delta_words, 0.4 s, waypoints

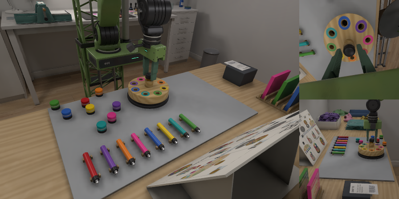R 19 337 646, 0 100 0, -59 0 81, 42. Base. Camera 442, 3 57 82, 100 -6 0

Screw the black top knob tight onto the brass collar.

R right 0 ccw 27
